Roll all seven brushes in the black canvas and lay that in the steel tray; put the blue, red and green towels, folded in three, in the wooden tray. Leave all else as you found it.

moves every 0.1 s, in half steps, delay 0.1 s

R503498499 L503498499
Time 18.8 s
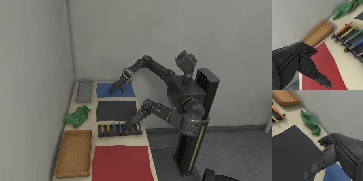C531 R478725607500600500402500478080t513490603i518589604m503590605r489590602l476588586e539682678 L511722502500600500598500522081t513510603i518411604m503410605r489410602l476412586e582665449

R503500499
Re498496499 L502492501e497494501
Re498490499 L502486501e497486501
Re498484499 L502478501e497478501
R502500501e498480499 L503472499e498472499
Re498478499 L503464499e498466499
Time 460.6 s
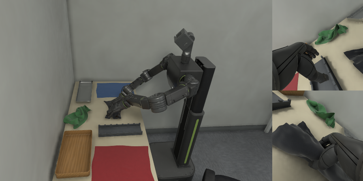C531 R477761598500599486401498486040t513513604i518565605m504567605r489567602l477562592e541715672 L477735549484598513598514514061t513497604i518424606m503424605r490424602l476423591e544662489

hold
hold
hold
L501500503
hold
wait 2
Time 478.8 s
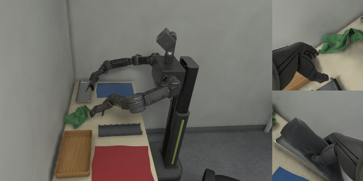C531 R423731656486598488402485487010t514530603i518553605m503552605r489550602l476549592e518689700 L447735546485598513598514514061t513497604i518424606m503424605r490424602l476423591e513662485

R506504501501500485500 L505496525
R506504501501500485500 L507496526
R506504501501500485500 L508496524503500499500
R507504499503500486500 L508498524504502500500
R507504499503500486500t500509498i500492498 L508498524
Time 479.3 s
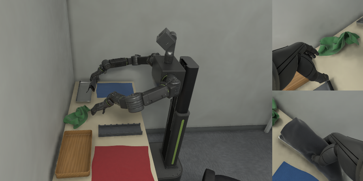C531 R424733657498599489401496486010t514530603i518553605m503552605r489550602l476549592e516689698 L448734552484598514598514514061t513497604i518424606m503424605r490424602l476423591e511663487

R507504499503500486500t500507498i500493498m500498499r500499500 L507496526
R507504499503500486500t500508498 L507496526502500501500e485496519
R506504501503500486500t500510497i499492498m500497499 L507496526504500502500e489500517
R504504500502500488500t501511496i499491497e484500487 L508496524e490502515
R506504501500500487500t501512496r500498499 L508496524
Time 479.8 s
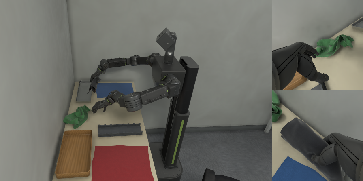C531 R425735657509599491401507486010t513530603i518553605m503552605r489550602l476549592e513689696 L449734558484597517598514514061t513497604i518424606m503424605r490424602l476423591e509664490

R507508499501500485500 L508500524503500499500
R506504501503500486500 L506496523
R505506498502500488500 L508498524504500500500
R505506498502500488500 L508500524
R505506498501500489500 L507500526
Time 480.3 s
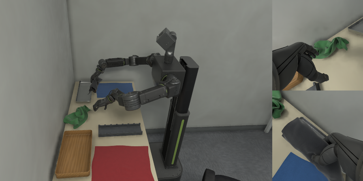C531 R426737657519598492403518487009t514530603i517553605m503552605r489550602l476549592e510689694 L450733563484597519598514514061t513497604i518424606m503424605r490424602l476423591e507665493

R504506500503500490500 L507500526
R504508500503500490500 L507500526502502501500
R505508498501500489500 L508500524e489504521
R505508498501500489500 L506502523e489504521
R505508498501500489500 L506502523502500501500e489504521
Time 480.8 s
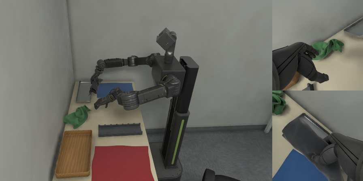C531 R427739658528596493404527487009t514530603i517553605m503552605r489550602l476549592e508689691 L451734570484597520598514513061t513497604i518424606m503424605r490424602l476423591e505666497

R505508498503500490500 L506502523e490504519
R505508498503500490500e484494487 L508500524
R507508499503500490500e483490489 L508500524502500501500
R507508499501500489500e483490489 L508500524
R505508498501500489500e484492487 L509500523503500499500
